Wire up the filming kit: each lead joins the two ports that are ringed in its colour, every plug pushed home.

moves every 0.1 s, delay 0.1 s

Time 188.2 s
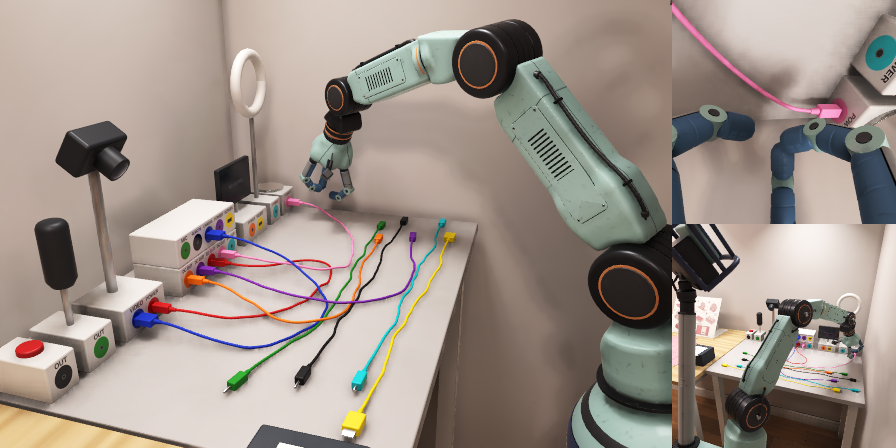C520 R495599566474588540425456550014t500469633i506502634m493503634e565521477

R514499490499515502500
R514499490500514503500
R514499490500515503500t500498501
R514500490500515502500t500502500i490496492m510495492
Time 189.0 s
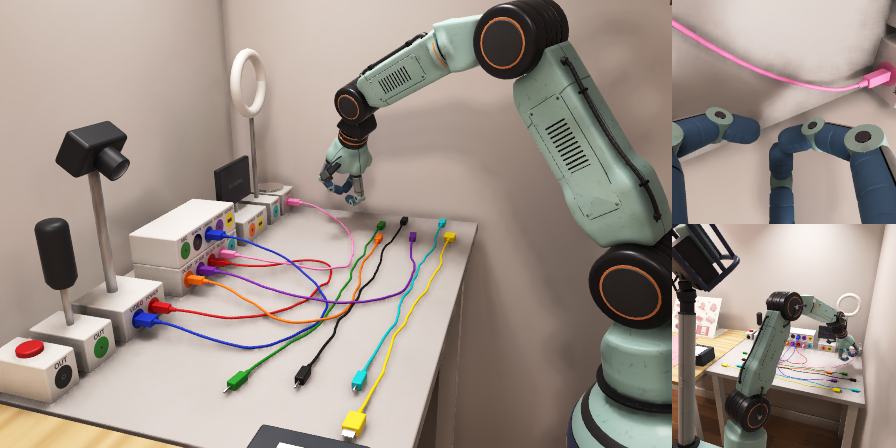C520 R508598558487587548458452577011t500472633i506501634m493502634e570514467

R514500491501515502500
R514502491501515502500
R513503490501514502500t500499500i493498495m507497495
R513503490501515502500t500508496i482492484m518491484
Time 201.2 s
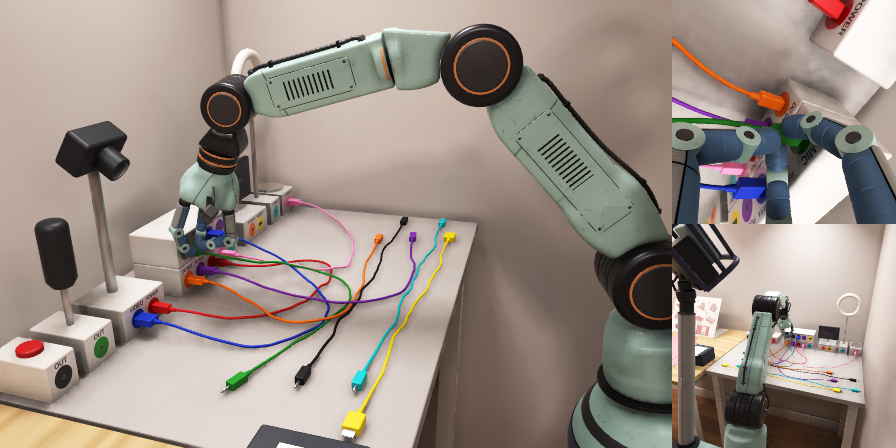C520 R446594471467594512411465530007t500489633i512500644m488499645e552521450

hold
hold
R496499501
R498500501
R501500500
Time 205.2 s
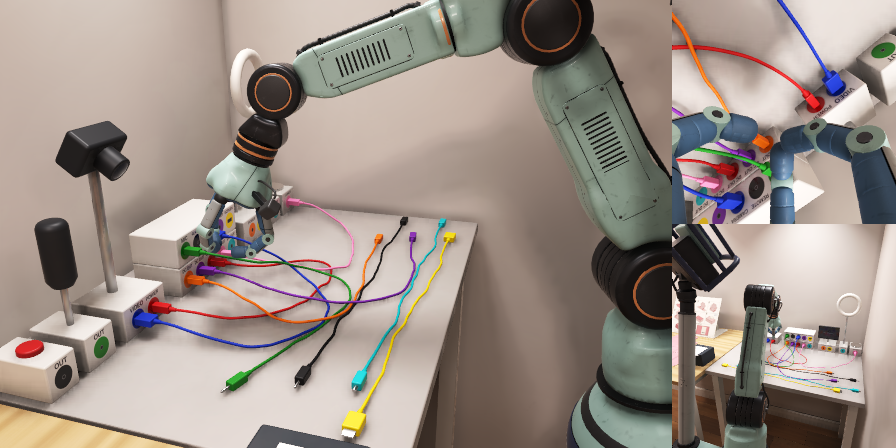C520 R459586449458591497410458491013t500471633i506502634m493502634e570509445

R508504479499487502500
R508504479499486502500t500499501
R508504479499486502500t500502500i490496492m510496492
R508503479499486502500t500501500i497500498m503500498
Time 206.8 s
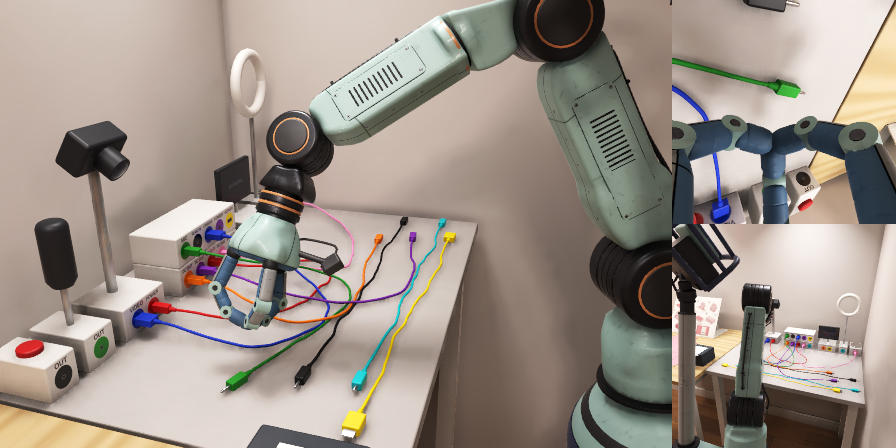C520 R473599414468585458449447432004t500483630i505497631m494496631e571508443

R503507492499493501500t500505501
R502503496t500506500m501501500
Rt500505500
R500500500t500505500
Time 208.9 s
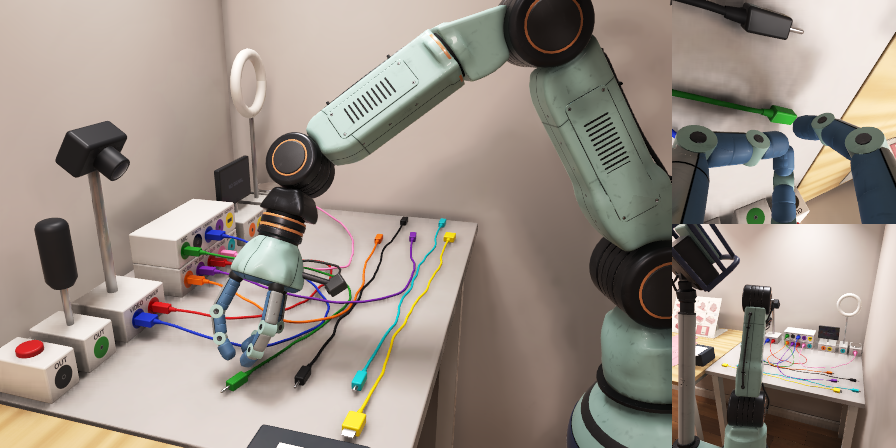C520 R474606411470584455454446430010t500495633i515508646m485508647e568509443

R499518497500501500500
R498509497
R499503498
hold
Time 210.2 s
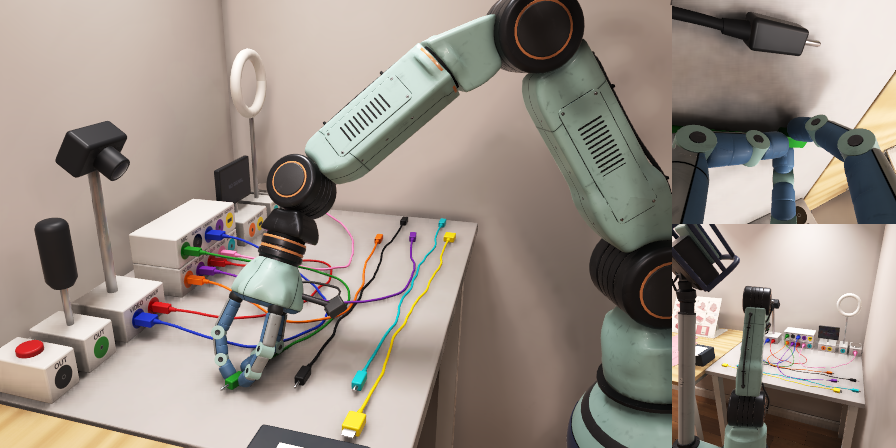C520 R474612409469584455453446431005t500495632i511505646m487506647e565511443

Rm517492489
Ri484493490
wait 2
R502492502500502500500
R502481504500505500500
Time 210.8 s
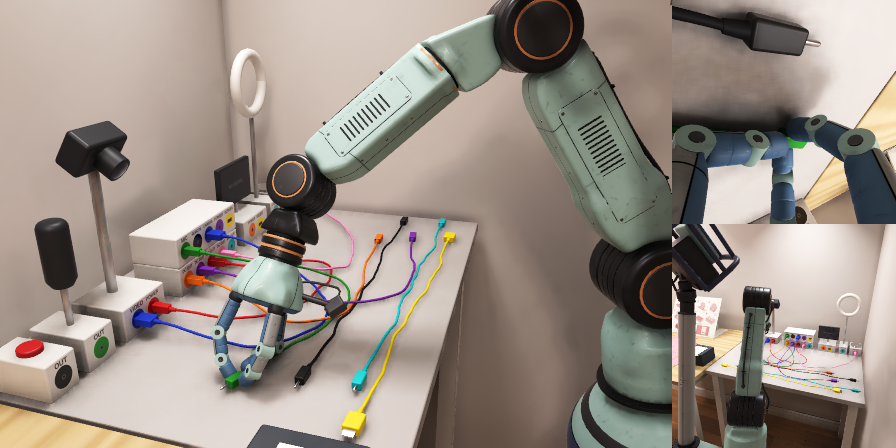C520 R474612409469584455452446431005t500495632i511505646m487506646e565511443

R499476505500510500500
R494479504501514499500
R489486503501517499500
R486492502501517499500
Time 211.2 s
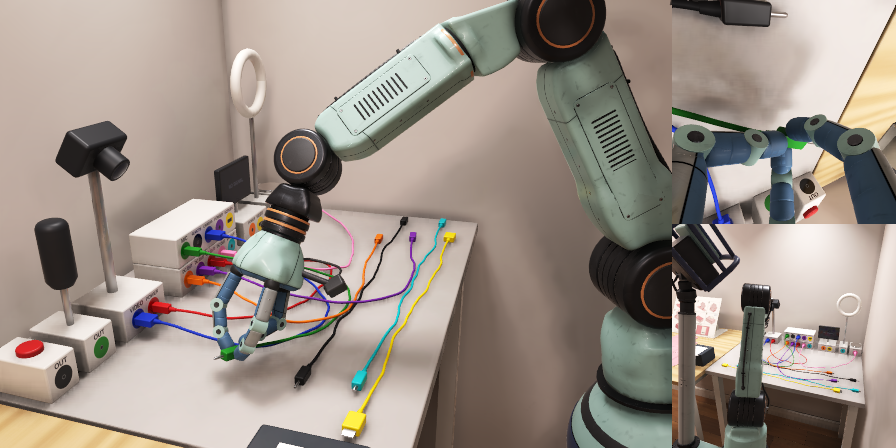C520 R472603412463585462441447439005t500494633i511504645m487505646e571508443

R485494502501518499500
R485494502501518499500
R486493501500518500500
R486494502500518500500
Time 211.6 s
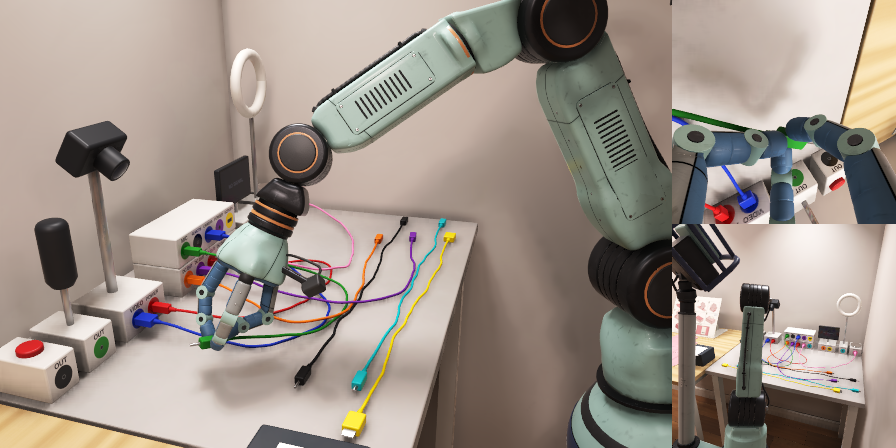C520 R466600413456586473426448456005t500494633i511504645m487505646e571508441

R486496502501518499500
R485498502501518499500
R484500501500518500500
R484501502500518500500
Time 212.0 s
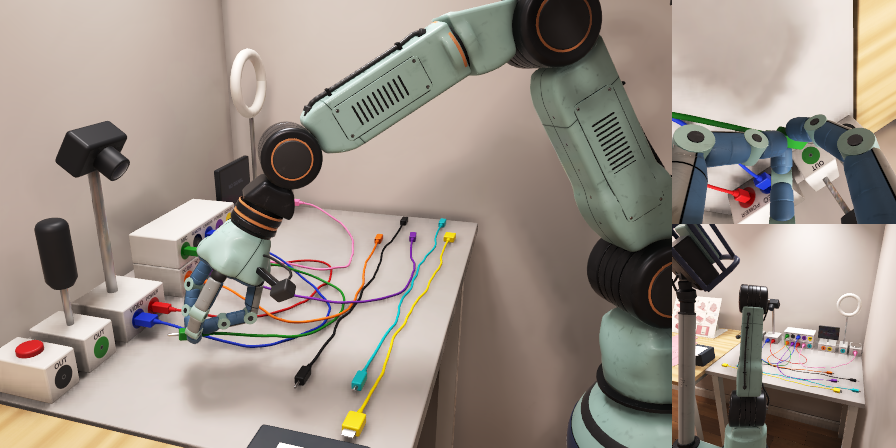C520 R459598414451586487417449477005t500494633i511504645m487505646e568509439

R485502502500518499500
R484502502500518499500
R484502502500518500500
R483503502500518500500
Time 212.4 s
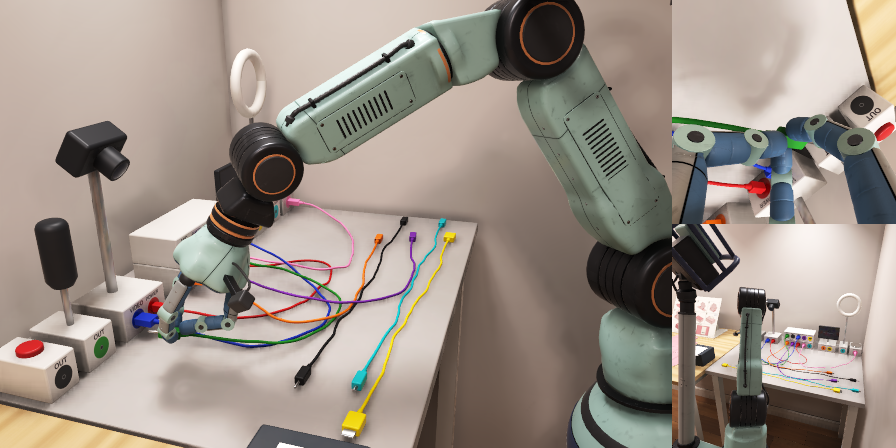C520 R452599415451587500413451499005t500494633i511504645m487505646e562512436

R477505504500518499500
R472507506500517499500
R473508506500514500500
R479506505500509500500
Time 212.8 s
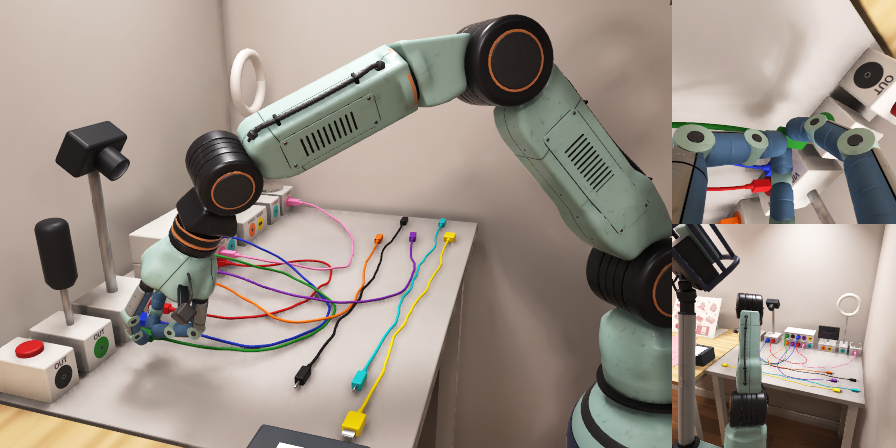C520 R442602417453588512415452522005t500494633i511504645m487505646e553519433

R489503503
hold
R500499500500500501500
hold
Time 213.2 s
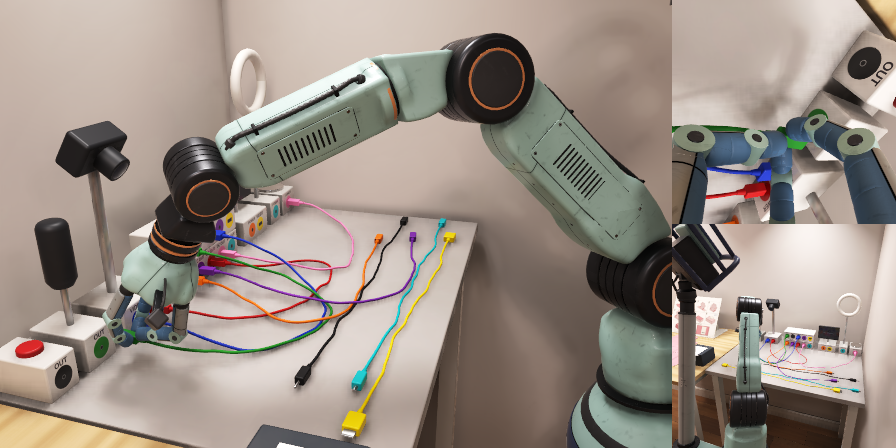C520 R438603418454588514416452526005t500494633i511504645m487505646e547524431

hold
R498504498499501497500
R496508497498501494500
R494510497498501492500
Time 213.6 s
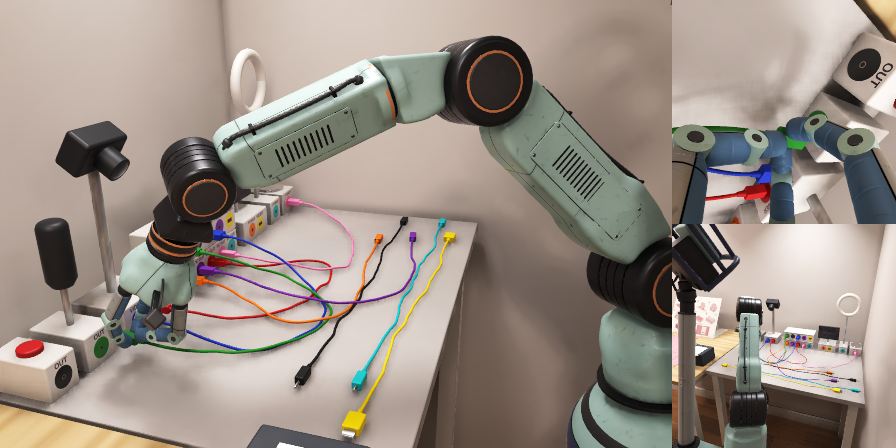C520 R438604418457589514415455528005t500494633i511504645m487505646e547525431

R495508498498501493500
R495506498498501495500
R495503500499501497500
R495502501
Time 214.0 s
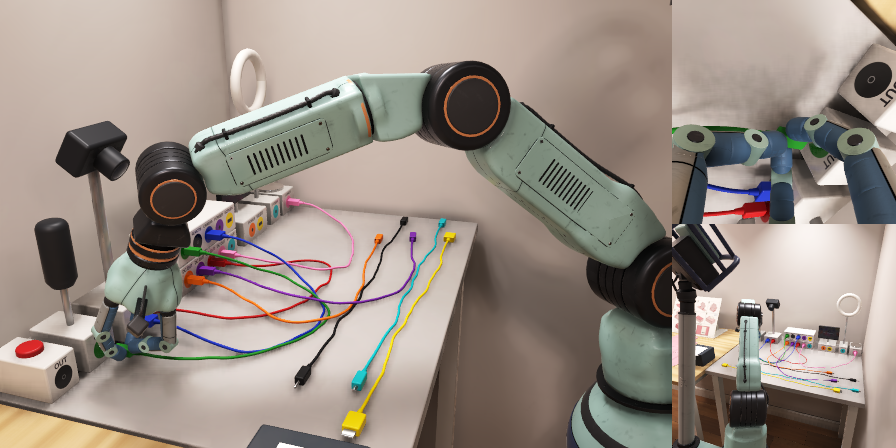C520 R435607417465593512412463530005t500494633i511504645m487505646e541531429

R495501502
R494500502
R494500502
R494499502
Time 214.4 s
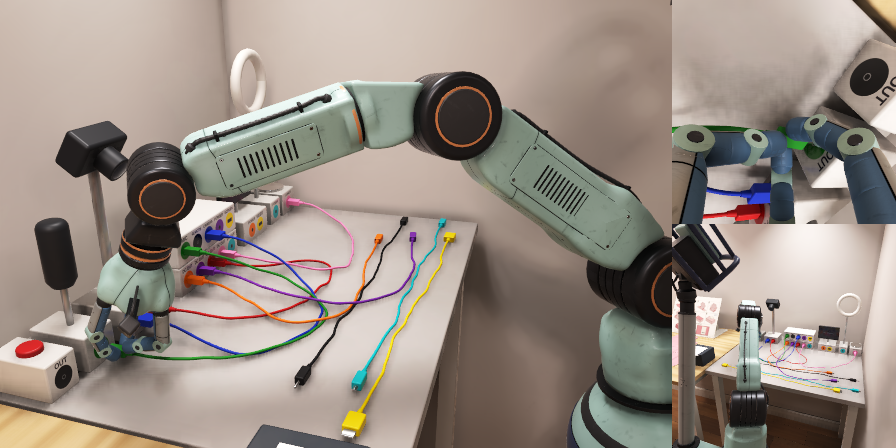C520 R433607417466593512412464530005t500493633i511504645m487505646e539534429

R494499502
R495500502
R497500501
hold
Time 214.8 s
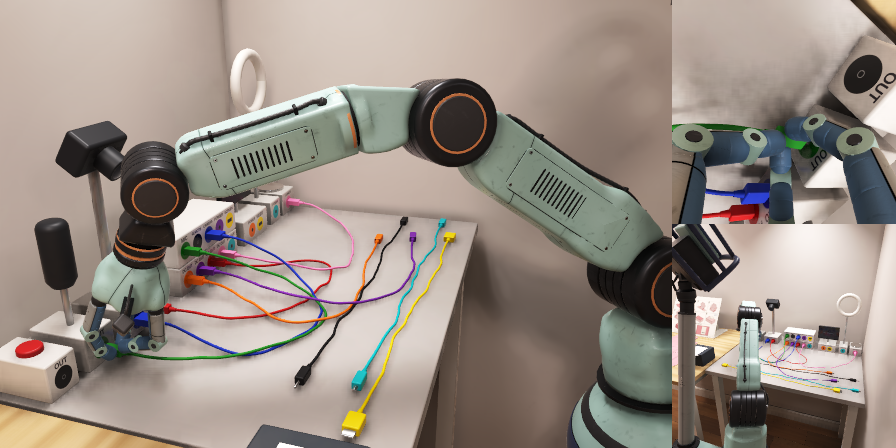C520 R432607418466593512412464530006t500493633i511503645m487504646e537536429

hold
R495500502
R493499503
R492499503
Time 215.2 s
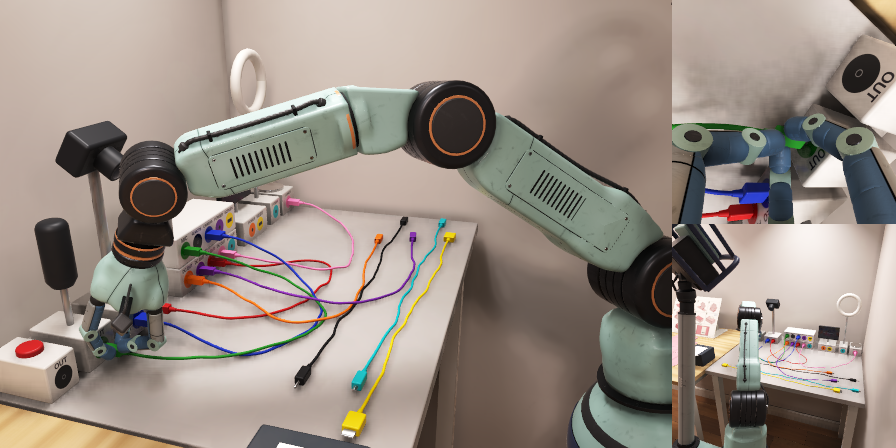C520 R431607418466593512412464530006t500492634i511502645m487503646e537537429

R492499503
hold
hold
R496500502
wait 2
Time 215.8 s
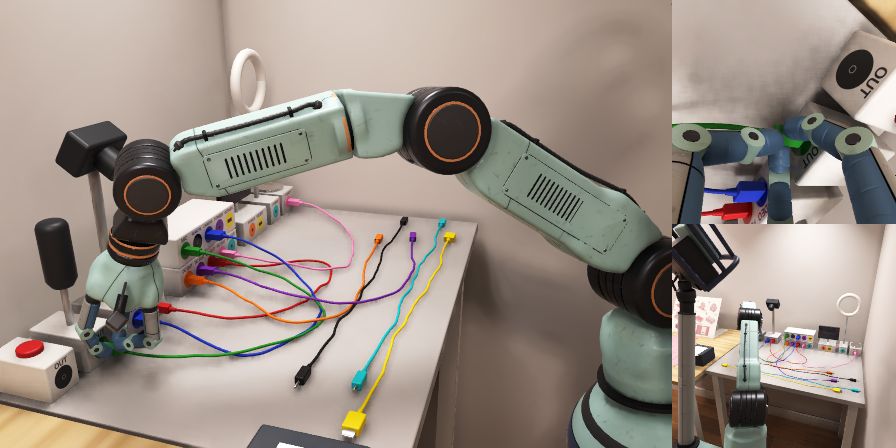C520 R430607418466593512412464530006t500491634i511502645m487502646e535538429

R495500502
R494499502
hold
R495500502
R497501502
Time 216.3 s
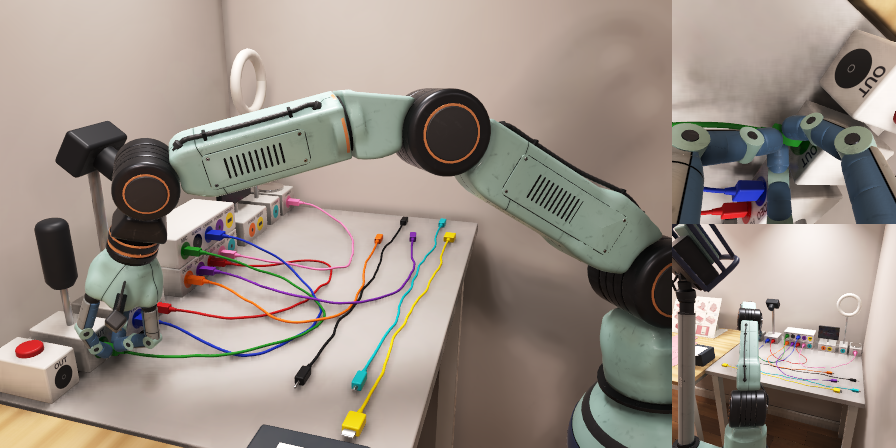C520 R430606418466593512411464530007t500490634i511501645m487502645e535539429

R499501501
R501501500
R503501500
R502501500
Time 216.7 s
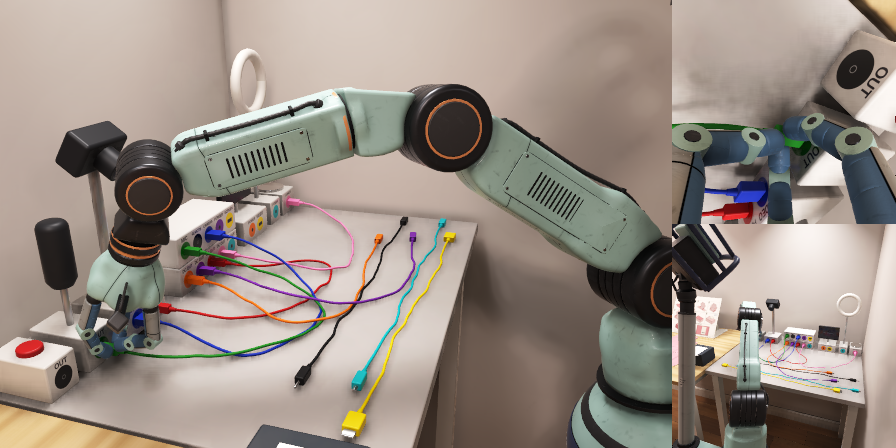C520 R430607418466593512412464530005t500492634i511502645m487503646e536537429

hold
hold
Rt500499500i510506499m495503500
Rt500499500m492505500
Ri510505498m490505499
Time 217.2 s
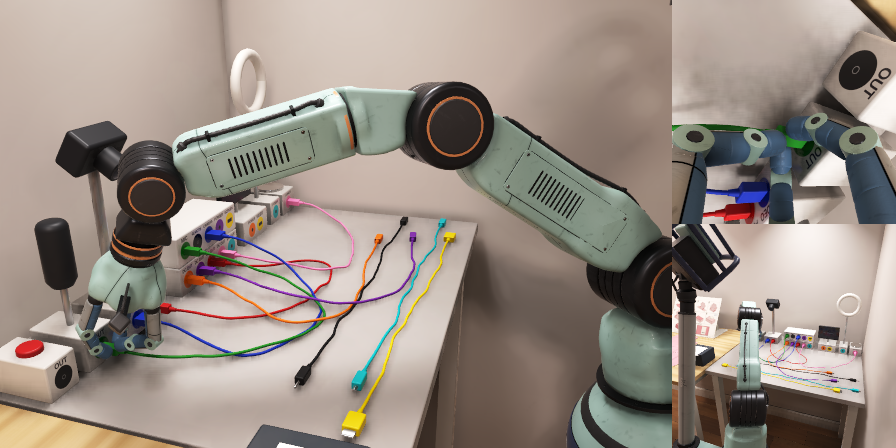C520 R431607418466593512412464530008t500493633i514505644m486505645e536537429

Rt500500501i506503500m495502500
Ri500500501m501499500
Ri497498501m504498500
Ri496498501m504498500
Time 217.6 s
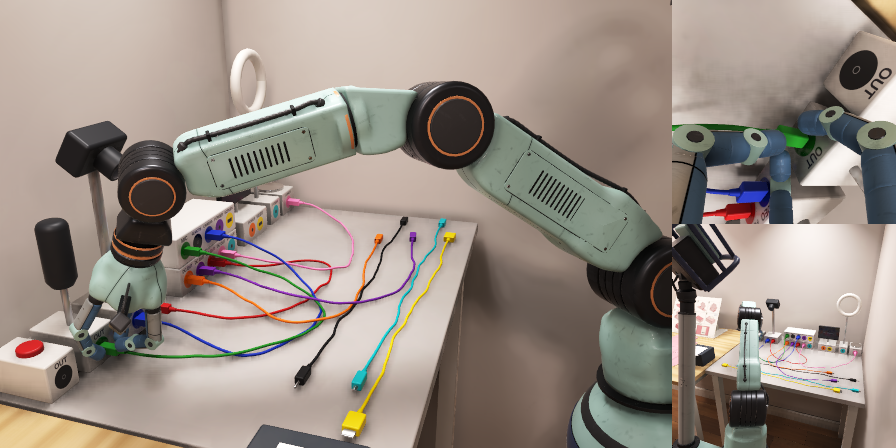C520 R431607418466593512412464530017t500493634i521508644m480507645e537537429

hold
Rm502499501
hold
hold
R505494498
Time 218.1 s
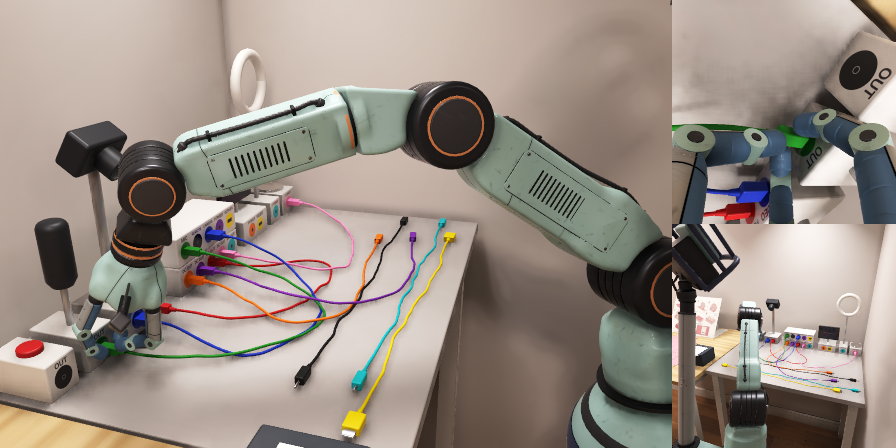C520 R431607418466593512412464530012t500493634i517507645m484506646e537537429

R510487497
R513483496i499501501m500501500
R512485496m501502500
R507491498i498501501
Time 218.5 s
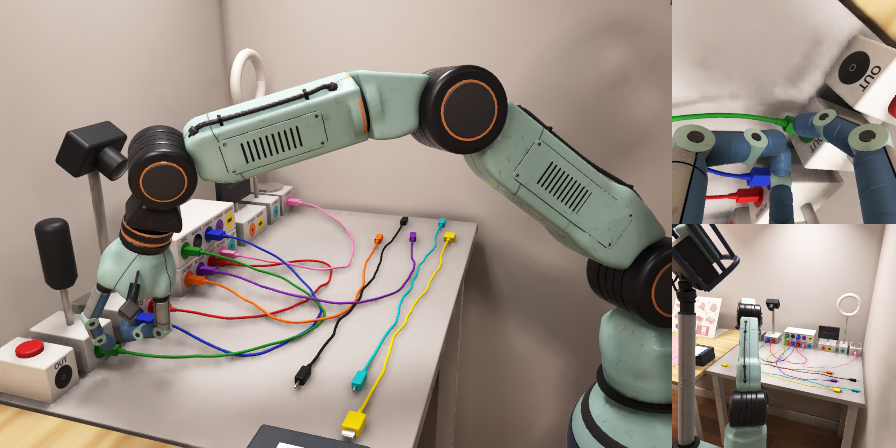C520 R435602417465593512412463530012t500493634i517507645m484506646e540532429

Rm501502501
Ri499501501
Rm500501500
R501499501t500486503i489494488m510494487
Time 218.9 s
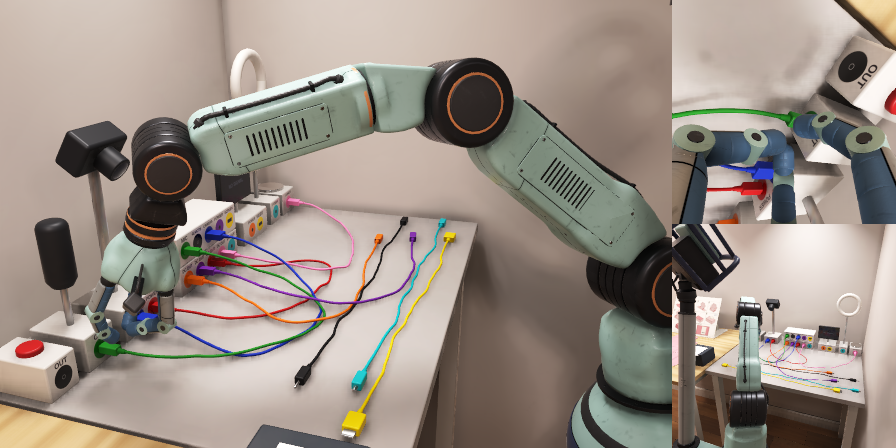C520 R436600417466593512412464530012t500493634i516508646m485508647e542530429

R508495507500503500500t500471503i488493486m511494486
R516491514500506501500t500475502
R526485523500509501500t500486499
R533482530501512501500
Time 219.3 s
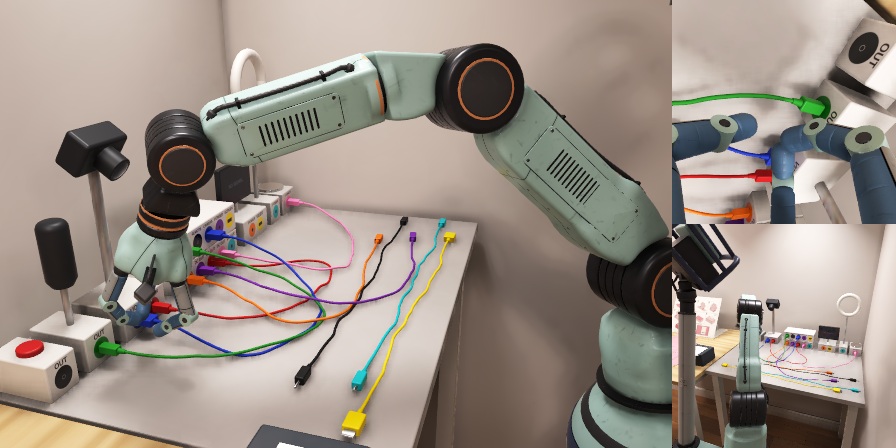C520 R441597421465593514414463535015t500467637i507502635m494502635e545527431

R536483535501514501500t500500497i497500498
R535486538501515501500t500504496
R532491541501514501500t500505497
R530495542501514501500
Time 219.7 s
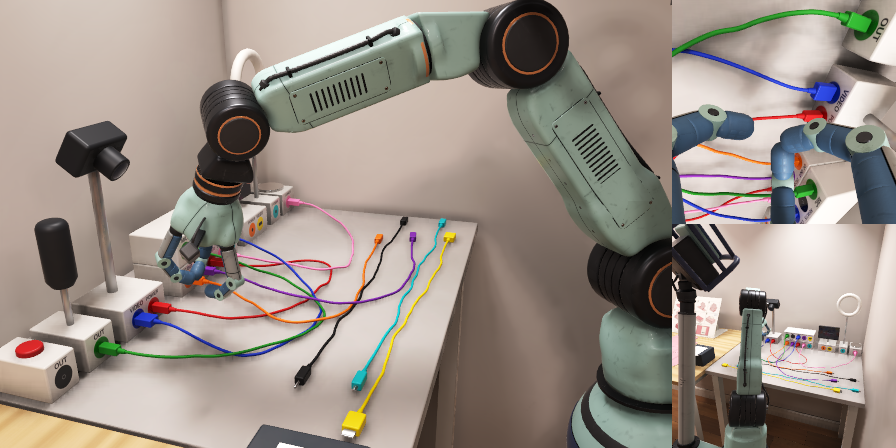C520 R456591437467592522424460552014t500468633i507502635m494502634e559515437

R529496543501514501500
R529496544502514501500t500501500
R530496545502514500500
R530496544502514500500t500499501
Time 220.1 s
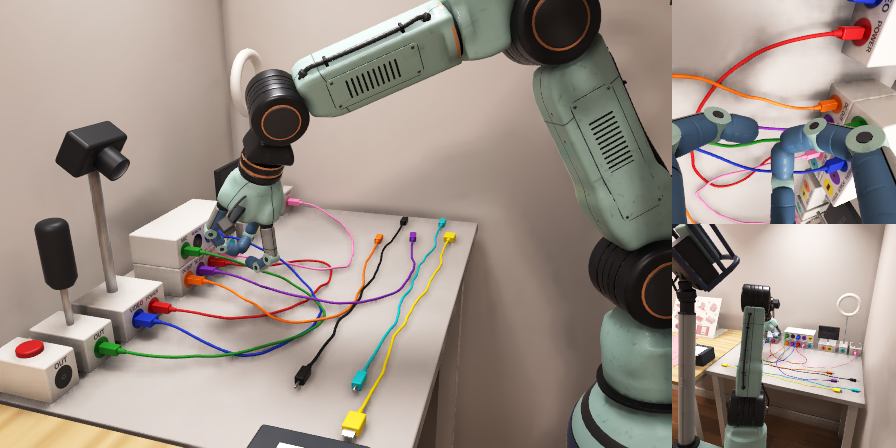C520 R469589456470591530437458565013t500471633i507502635m494502634e570508442

R529496544502514501500t500502500i490496492m510496492
R529496544502514501500t500500499i497500498m503500498
R529497544502514500500t500500499
R529499543502514500500
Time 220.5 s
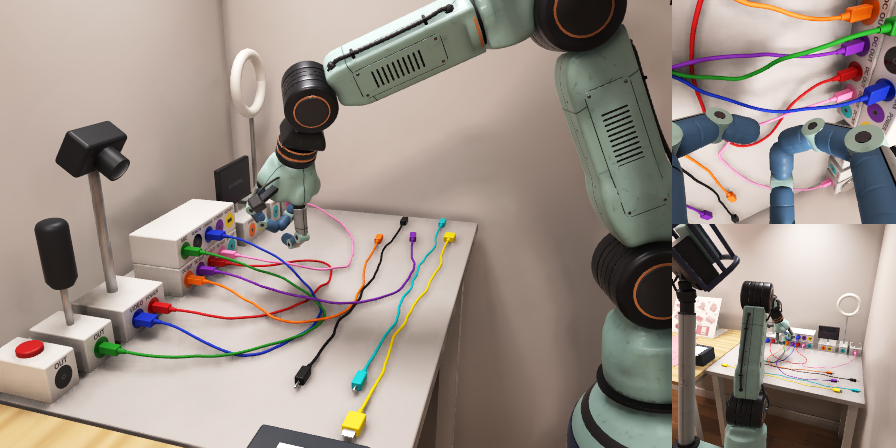C520 R482587476476590537452456576011t500472632i506501634m494501633e578505445

R530502542502514501500
R531506542502514501500
R531508542502514500500m502500499
R531509542502514500500t500499501i493498495m506498495
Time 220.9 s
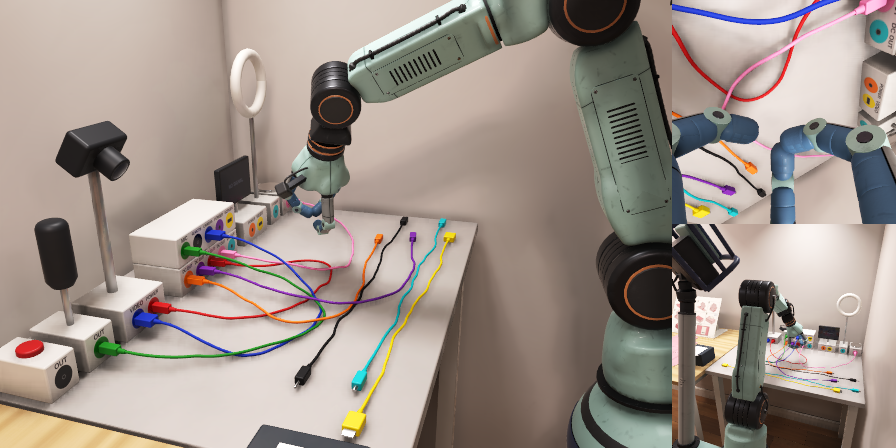C520 R495589495483588543470453583012t500471632i507502634m494502633e584503446

R531509541502514500500t500509497i483491484m516491485
R532509541503514500500t500518491i475487471m524487472
R532510541503514500500t500520488i474488468m526487469
R531510542502514500500t500498505i500507503m500507503
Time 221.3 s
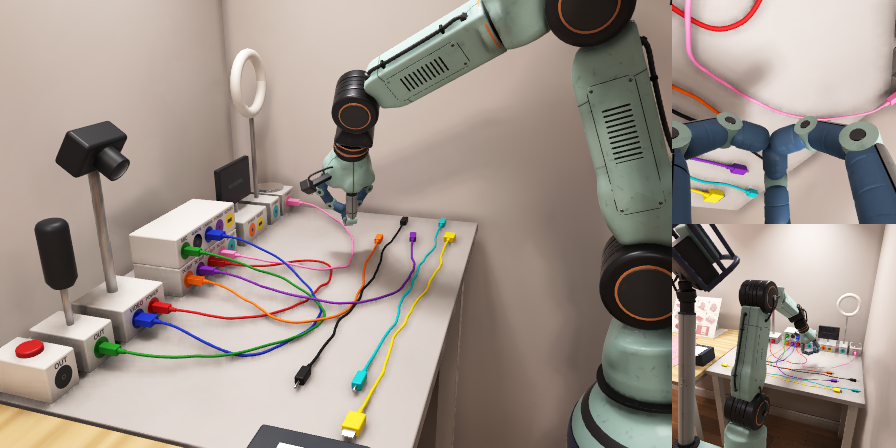C520 R509593513493587549488451586007t500482628i505494629m495494629e585503447

R531510541502514499500t500502505i501508504m499508504
R531510541502514499500t500503504
R531509542503514500500t500506501
R531510542503514500500t500506500
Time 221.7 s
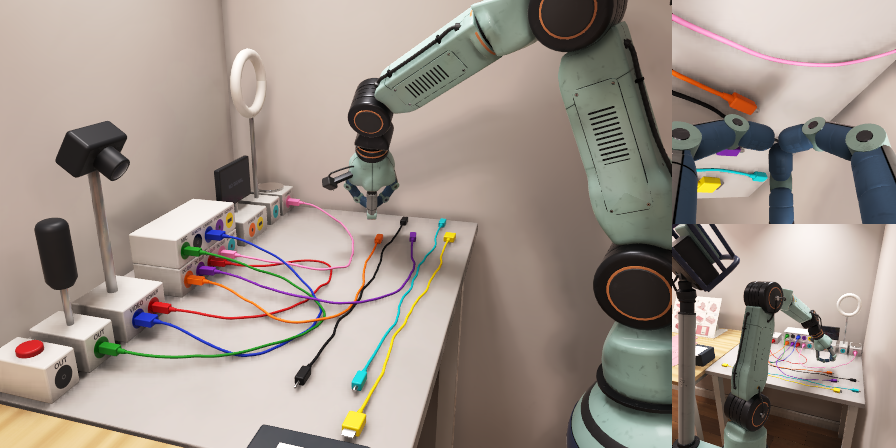C520 R523597531503586551506449586004t500484632i507501633m493501633e582504450

R531510542502514499500t500505500i499501499
R529510540502513499500t500505500
R523508531502510499500t500505500
R515505520502507499500t500505500
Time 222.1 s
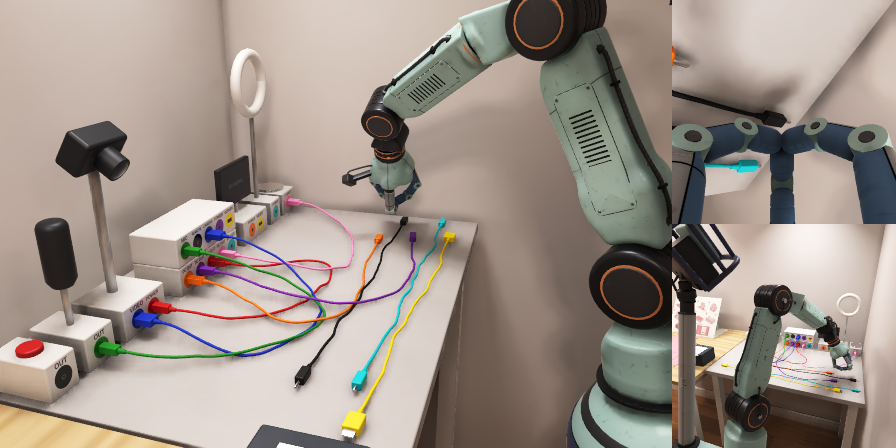C520 R536601549514585551522447582001t500490633i507502633m493502633e578507458

R507502510t500504499i499500498m501500498
R502501503t500503498i497498497m503498497
hold
hold
Ri496497502m504497502
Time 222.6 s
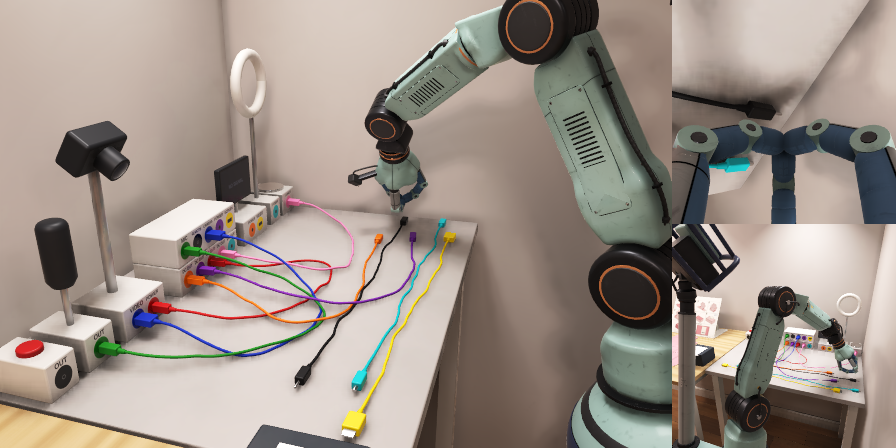C520 R539602553517584552525446580000t500492633i507503633m493504633e577508461

Ri502501505m498500505
Ri502501506m498501506
Ri504503506m496503506
Ri504503506m496503506
Ri504503506m495503506
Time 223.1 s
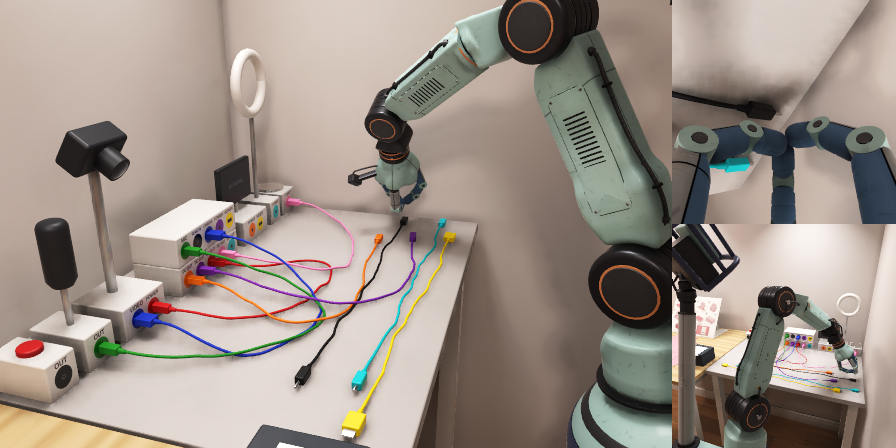C520 R539602553517584552525446580003t500494632i510505640m490505641e577508461

Ri504503505m496503505
Ri503502504
hold
hold
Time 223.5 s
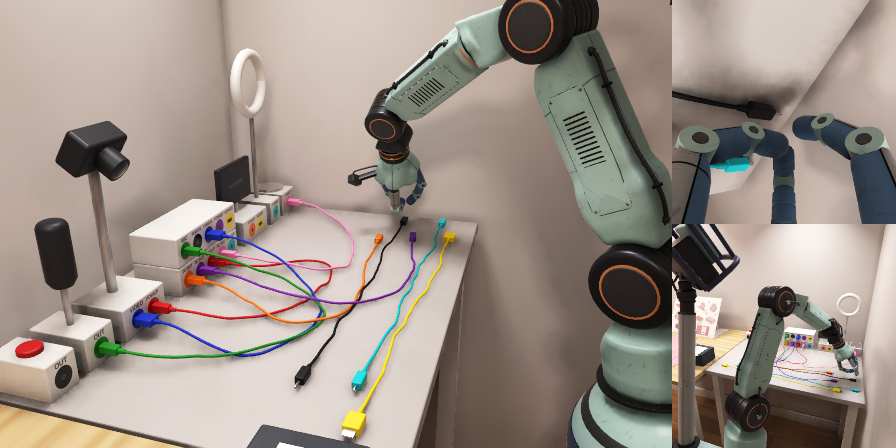C520 R539602553517584552525446580010t500495632i515508646m485509647e577508461

Ri502501500m499501500
hold
Ri501501500
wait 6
R500506496
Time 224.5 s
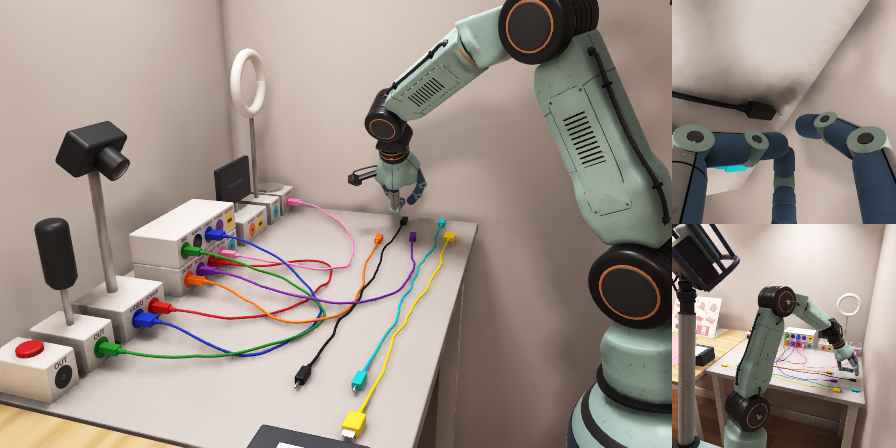C520 R539602553517584552525446580013t500495631i516510647m484510647e577508461

R500513492
R500519491
R500522493
R501518497
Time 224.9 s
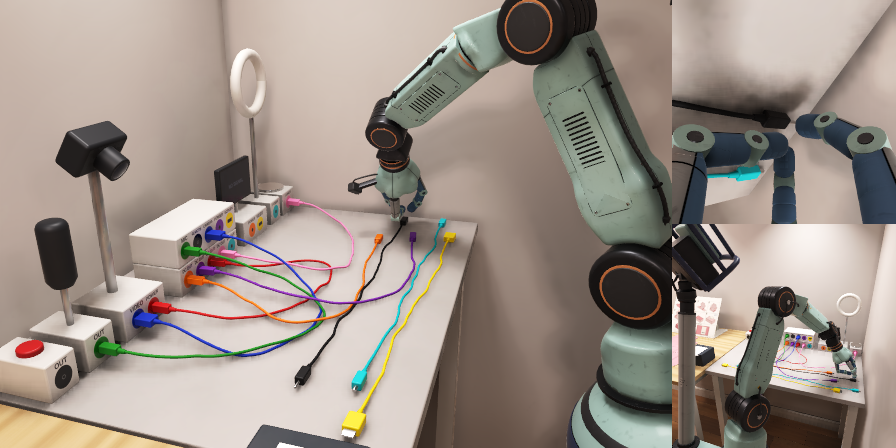C520 R539607550517584552525445580013t500495631i516510647m484510647e576509461

R501509501
R501503502
R500501501
hold
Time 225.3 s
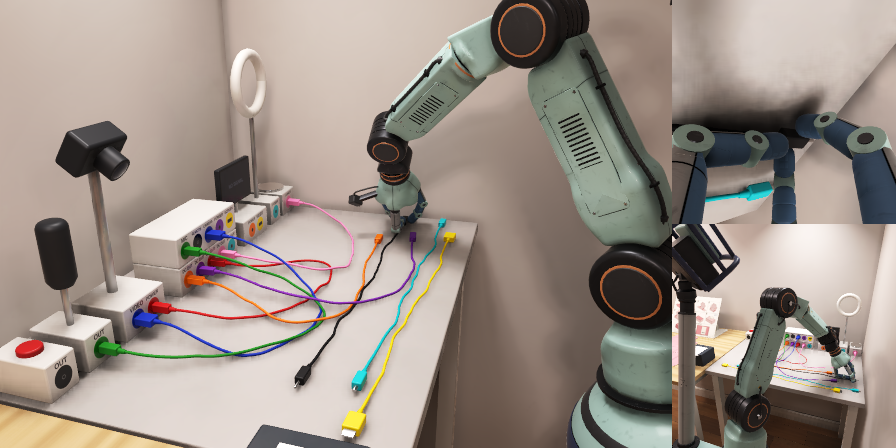C520 R539612550517584552525445580013t500495631i516510647m484510647e574510462

hold
hold
Ri484490493m517490492
Ri483490492
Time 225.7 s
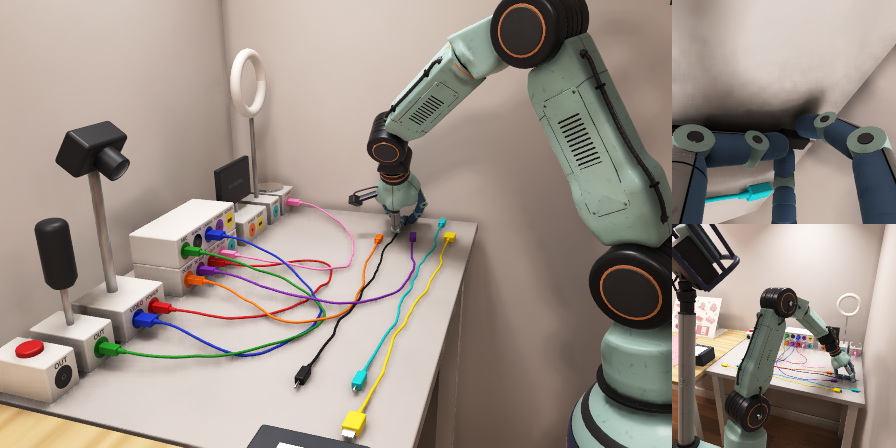C520 R539612550517584552525446580012t500495631i516509647m484509646e574510462

Ri483490491m517490491
Ri481491489m519491489
hold
hold
Rm519493489
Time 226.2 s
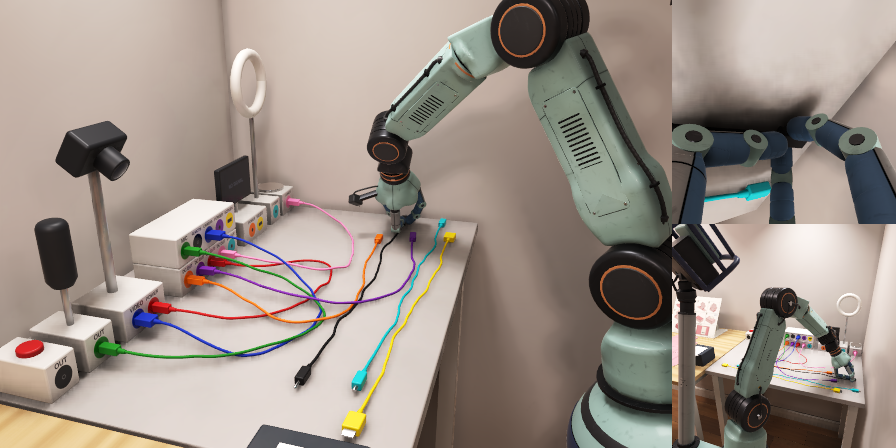C520 R539612550517584552525445580005t500494631i512505645m488504645e575510462

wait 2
R500496499500496500500
R499489497499492500500
R498482496499487501500
R496479496499483501500
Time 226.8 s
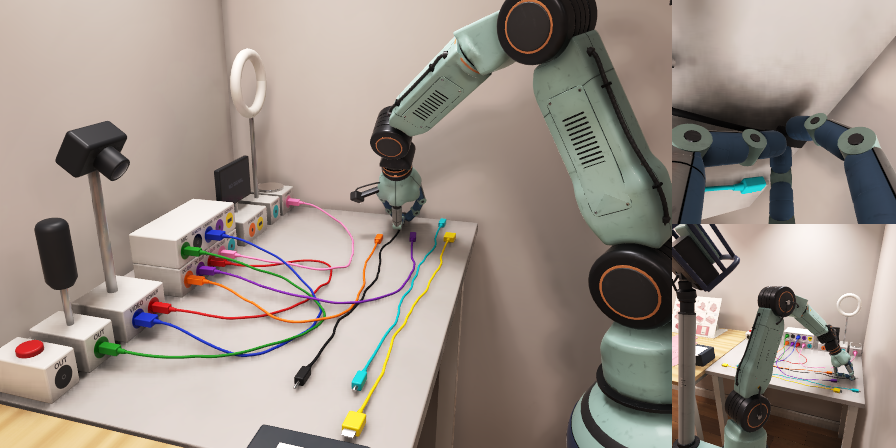C520 R539609549512584553519446582005t500493632i512504645m488504645e576508461

R492481497499481500500
R488486498499481500500
R485490499499481500500
R484491500499481500500
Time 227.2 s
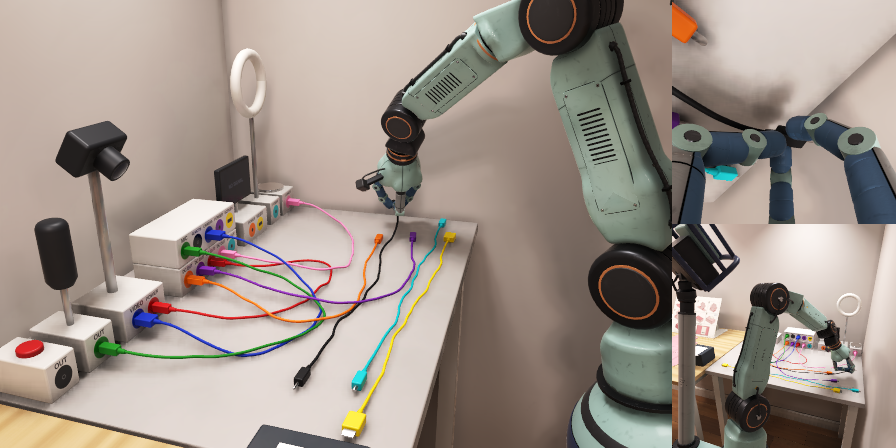C520 R534602548497585553496447585005t500493632i512504645m488504645e582505455

R484492501499481500500
R484492501499481500500
R484492500499481500500
R483492500499480500500
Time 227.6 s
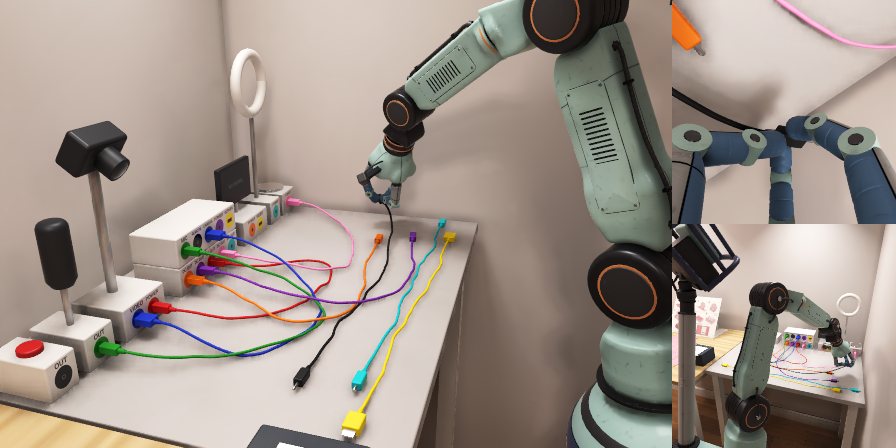C520 R527598548483586549472448581005t500493632i512504645m488504645e583504454

R483492501499480499500
R484492501499481499500
R483491500500481500500
R483491500500480500500
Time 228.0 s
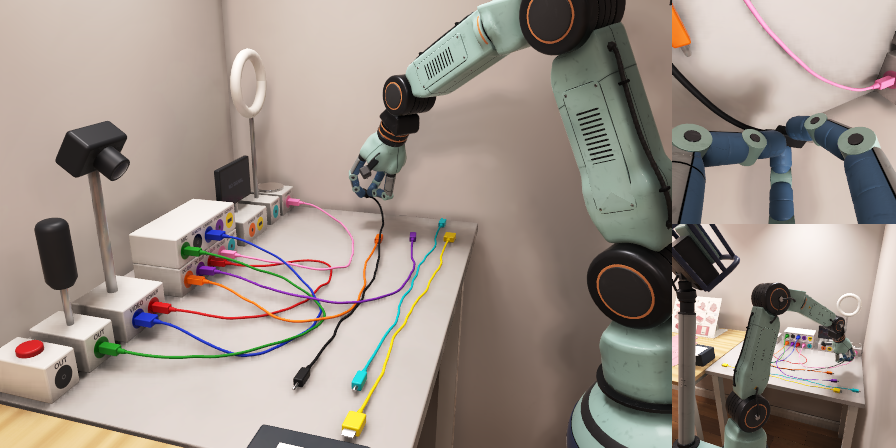C520 R519594548471586541450450570005t500493632i512504645m488504645e582505456

R484492501499480499500
R484492501499481499500
R483492498499481500500
R481491492500482500500
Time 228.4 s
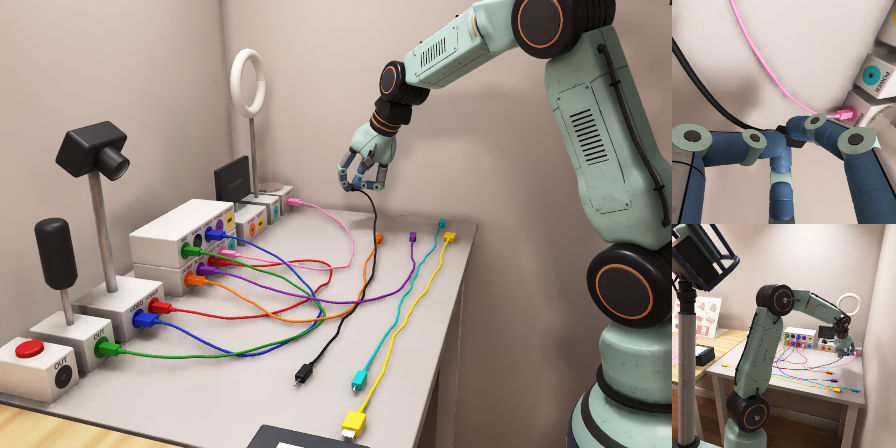C520 R512590548461587530431451553005t500493632i512504645m488504645e581506459

R478491477500487500500
R475490462500492500500
R475489454500495500500
R475490452500496500500
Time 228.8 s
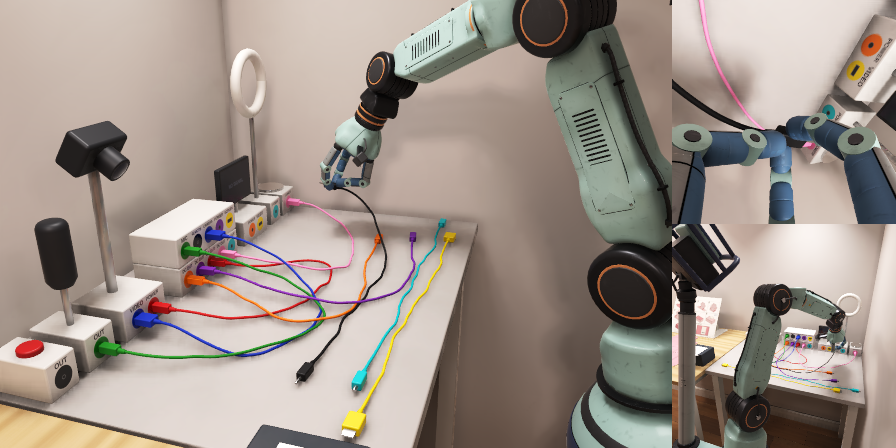C520 R502586536457587523423451541005t500493632i512504645m488504645e581506457

R475491452499496500500
R475493453499496500500
R473497453499496500500
R471502454500496500500
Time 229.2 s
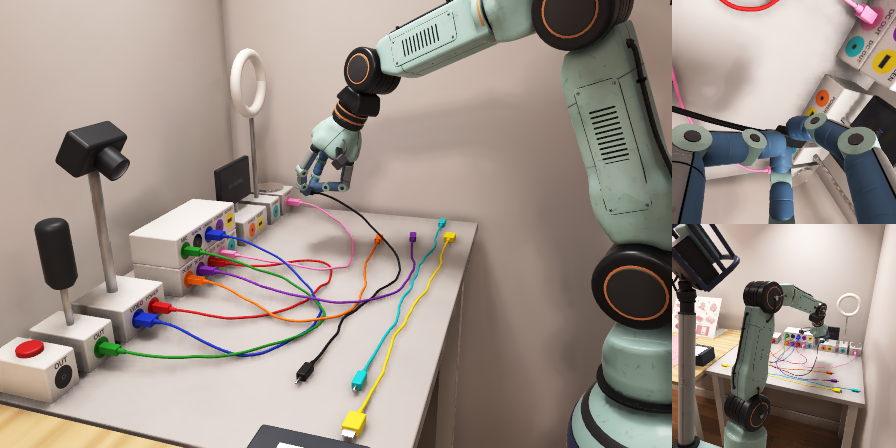C520 R491583515456587521421451536005t500493632i512504645m488504645e584503450

R470505455500496500500
R469507456499496500500
R469508456499496500500
R468509457500496500500
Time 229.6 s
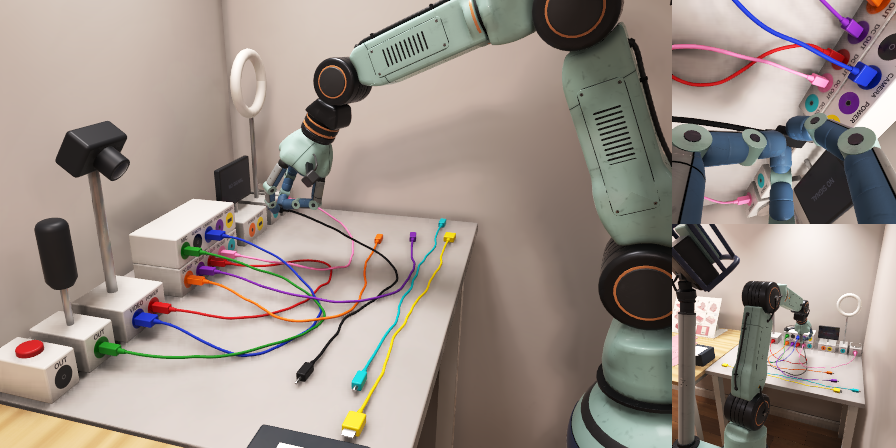C520 R478585495455587518419452532005t500493632i512504645m488504645e582504449

R463509463500496500500
R460510472499496500500
R466510484
R476507493500498501500
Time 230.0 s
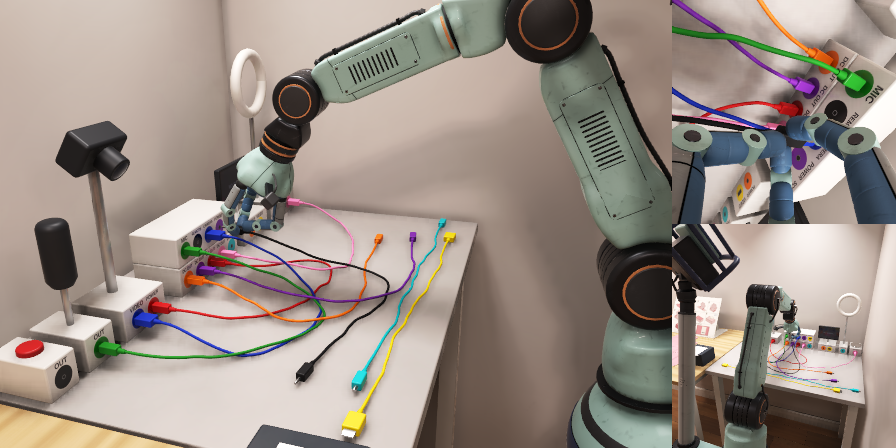C520 R462590480455588515416452528005t500493632i512504645m488504645e572508449

R488503498
hold
hold
hold
